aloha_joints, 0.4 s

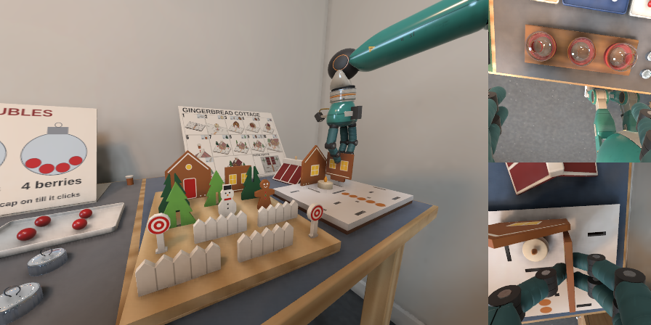R joints 100 120 -80 109 -78 80 -70, 390 -528 101, -1 -8 -100, -11 -99 9, 0, tips 0 -9 144, 12 8 146, -12 8 146. L joints 127 104 -57 120 -55 113 -35, 355 323 296, 0 0 -100, 0 -100 0, 126, tips 0 75 145, 12 -74 147, -12 -74 147. Torso joints 350. Base. Head -34 10. Camera 167 -52 168, 81 -55 -18, -56 -83 0
[2.222, 1.809, -0.991, 2.089, -0.956, 1.978, -0.611, 1.00, 0.000, 0.075, 0.145, 0.012, -0.074, 0.147, -0.012, -0.074, 0.147, 1.753, 2.097, -1.391, 1.907, -1.369, 1.400, -1.228, 0.00, 0.000, -0.009, 0.144, 0.012, 0.008, 0.146, -0.012, 0.008, 0.146, 0.350, 0.000, 0.000, 0.000, -0.598, 0.177]

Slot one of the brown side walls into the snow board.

[2.222, 1.809, -0.991, 2.089, -0.956, 1.978, -0.611, 1.00, 0.000, 0.075, 0.145, 0.012, -0.074, 0.147, -0.012, -0.074, 0.147, 1.744, 2.093, -1.399, 1.908, -1.374, 1.381, -1.225, 0.00, 0.000, 0.016, 0.128, 0.012, -0.013, 0.135, -0.012, -0.013, 0.135, 0.350, 0.000, 0.000, 0.000, -0.600, 0.179]
